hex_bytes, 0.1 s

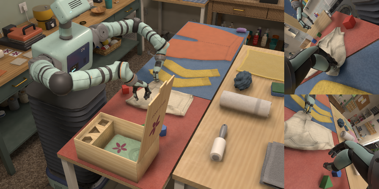R -27 872 1194, -1 100 -5, 93 3 38, 28, tips 13 19 104, 18 60 105, 3 60 106. L 56 975 1504, -2 100 -6, 22 7 97, 0, tips 10 -35 104, 18 -39 104, 3 -39 106. Base. Camera 1004, -2 58 81, 100 3 0

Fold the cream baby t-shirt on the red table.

7F47A87FE7EB82183EA70800800800800800800800800800800800800800800800FFF800800800800800800800800800800800800
